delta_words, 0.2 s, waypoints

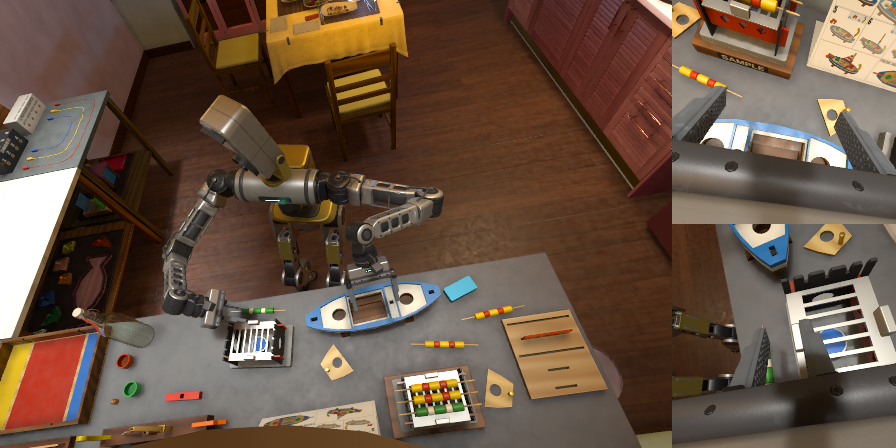R -462 1034 314, 71 70 -1, 0 -1 -100, 31. L -26 942 307, 13 73 -67, -98 0 -19, 110. Base. Camera 1226, -13 85 52, 99 15 0

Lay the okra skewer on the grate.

R left 35 up 4 away 30 tipaway 1 cw 1 L right 0
